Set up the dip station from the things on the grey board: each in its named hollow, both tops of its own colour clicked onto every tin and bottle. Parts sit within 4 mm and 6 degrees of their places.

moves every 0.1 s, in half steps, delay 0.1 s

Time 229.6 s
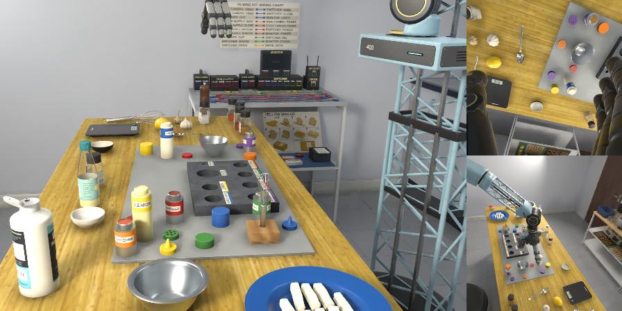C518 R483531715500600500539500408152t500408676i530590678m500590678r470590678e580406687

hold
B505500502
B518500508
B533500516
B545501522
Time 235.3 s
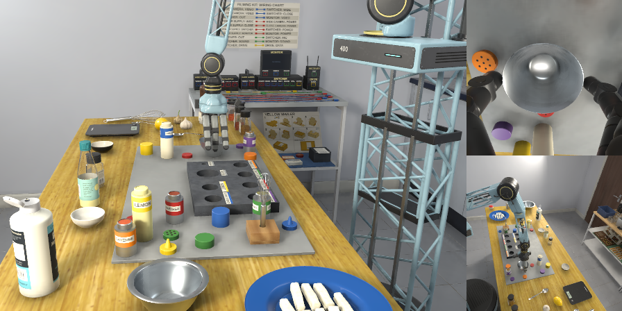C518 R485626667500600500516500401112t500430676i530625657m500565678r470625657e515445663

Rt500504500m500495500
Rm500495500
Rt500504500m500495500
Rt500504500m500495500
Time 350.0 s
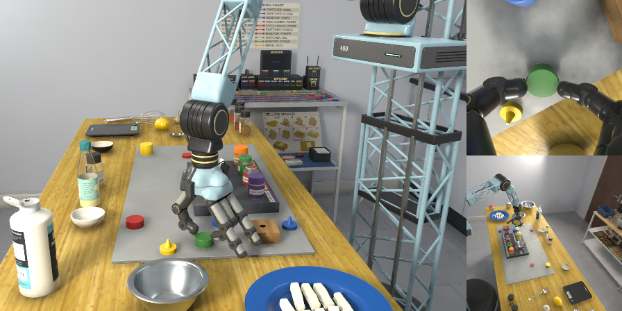C518 R487635498500600500586500449037t500466658i530618662m500527660r470615665e527474558

R504420518i500492505m500494498r500495503
R510400533i500493505r500498501
R515398557500502500500t500504498i500497502r500501499
R520408578i500498501
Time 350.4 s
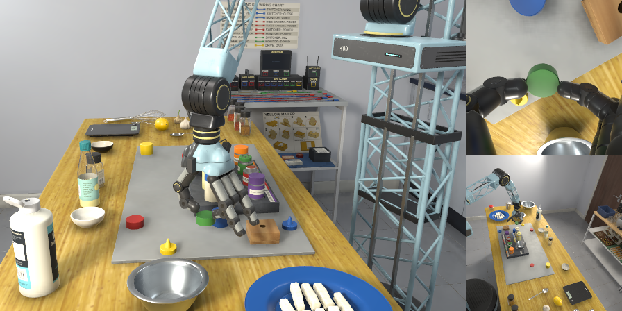C518 R488619502499600500586500449037t500467658i530608670m500527660r470605672e529460563

R524426594500502498500i500501499m500495498r500507495
R527440606502504498500r500507495
R528456615502504498500i500499500
R531466619502504498500i500499500
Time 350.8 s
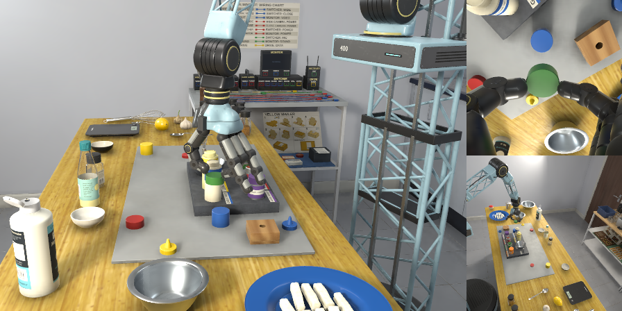C518 R493602521499600499585500447037t500467658i530607670m500527660r470606671e532438575

R531476621i500498501r500506496
R531484621502504498500i500499501
R531490623
R531494623502504498500
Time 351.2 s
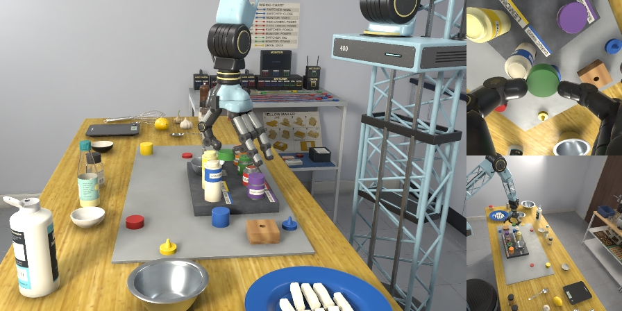C518 R500596547499600499583500445037t500467658i530606671m500527660r470610669e534425589

R531498623
R531504621500504500500i500501499r500501499
R531512619500504500500
R528522617502504500500
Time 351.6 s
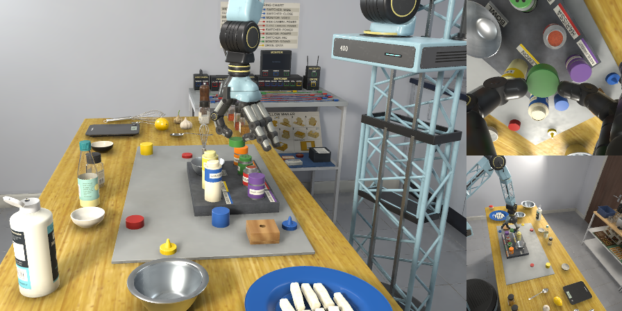C518 R507596573499600499582500442037t500467658i530605672m500527660r470613667e535418602

R526542602
R522556582502502498500
R512560549
R505554524
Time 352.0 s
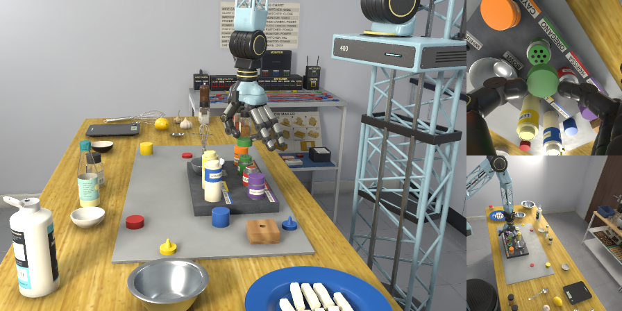C518 R513604595500600499581500441037t500467658i530606671m500527660r470610669e530422608

R503532508
hold
hold
hold
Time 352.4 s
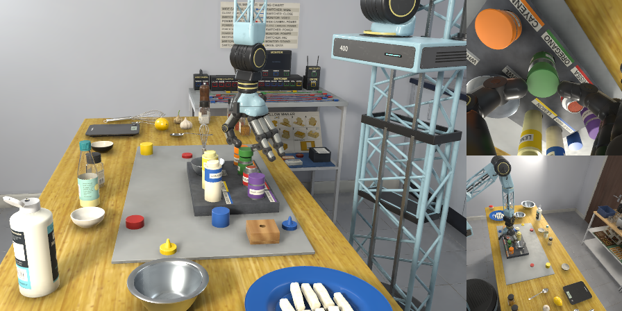C518 R514612598500600500580500441037t500467658i530606671m500527660r470610669e526428605

hold
R498504498
R498508500
R498510500
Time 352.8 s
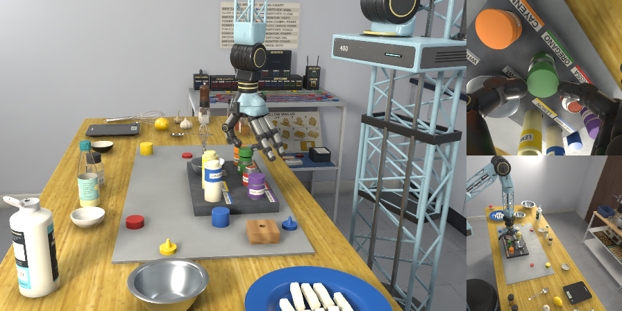C518 R514612598500600500580500441037t500467658i530606671m500527660r470610669e526428604

R500510500
R500512500
R500512500
R500512500
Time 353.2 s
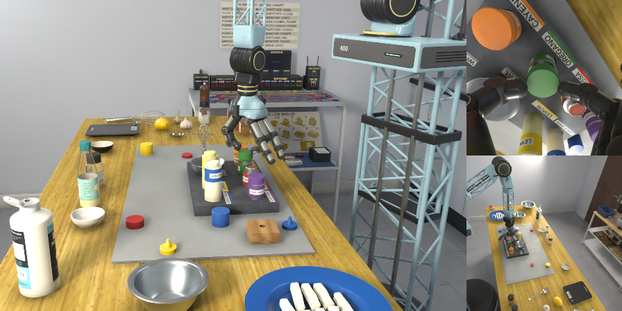C518 R513614598500600500580500441037t500467658i530606671m500527660r470610669e525430603

R500510500
R500510500
R500510498
R500512498
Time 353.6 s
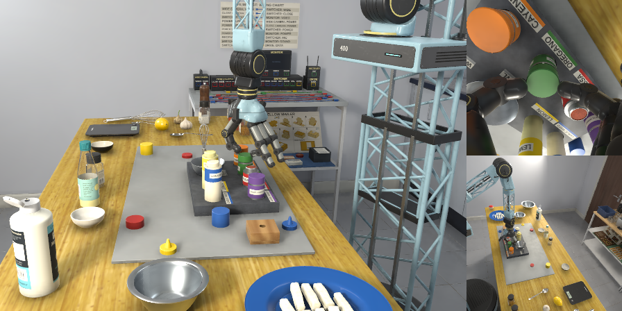C518 R513616598500600500580500441037t500467658i530606671m500527660r470610669e523433602

R500514500
R500516500
R500500500
hold
